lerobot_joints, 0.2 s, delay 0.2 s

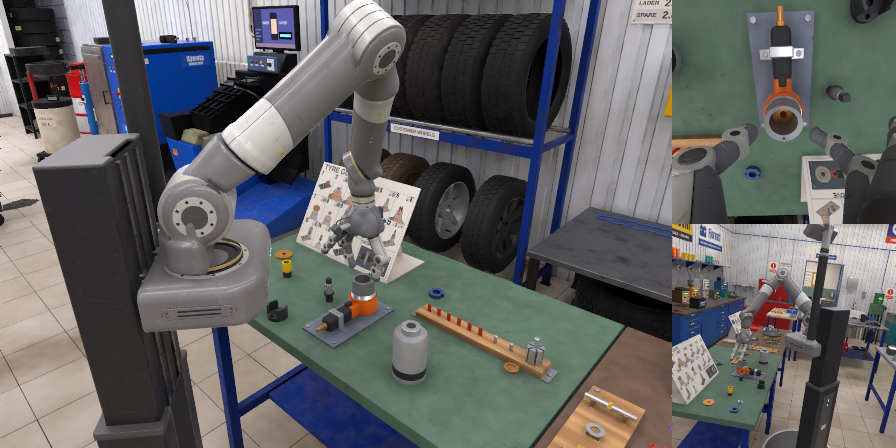R joints -3 46 48 121 -69 45 -45, 388 313 140, 1 1 -100, -56 83 1, 66, tips 0 -46 176, 30 124 157, 0 43 178, -30 125 157. Torso joints 920. Base. Camera 229 -784 752, 8 91 -40, 100 -9 -2
{"j1.pos": -2.7, "j2.pos": 45.7, "j3.pos": 47.8, "j4.pos": 121.5, "j5.pos": -69.5, "j6.pos": 44.7, "j7.pos": -44.8, "grip.pos": 43, "thumb_x.pos": 0.0, "thumb_y.pos": -45.7, "thumb_z.pos": 175.8, "index_x.pos": 30.3, "index_y.pos": 124.2, "index_z.pos": 157.2, "middle_x.pos": 0.0, "middle_y.pos": 43.3, "middle_z.pos": 178.3, "ring_x.pos": -30.3, "ring_y.pos": 124.6, "ring_z.pos": 157.2, "t1.pos": 920.2, "forward.pos": 0.0, "left.pos": 0.0, "turn_left.pos": 0.0}

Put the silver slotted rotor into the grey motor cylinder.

{"j1.pos": -1.9, "j2.pos": 45.3, "j3.pos": 48.3, "j4.pos": 121.3, "j5.pos": -68.8, "j6.pos": 45.3, "j7.pos": -46.2, "grip.pos": 41, "thumb_x.pos": 0.0, "thumb_y.pos": -41.9, "thumb_z.pos": 175.8, "index_x.pos": 30.3, "index_y.pos": 124.0, "index_z.pos": 157.1, "middle_x.pos": 0.0, "middle_y.pos": 38.9, "middle_z.pos": 178.4, "ring_x.pos": -30.3, "ring_y.pos": 123.8, "ring_z.pos": 157.5, "t1.pos": 920.3, "forward.pos": 0.3, "left.pos": 0.0, "turn_left.pos": 0.0}
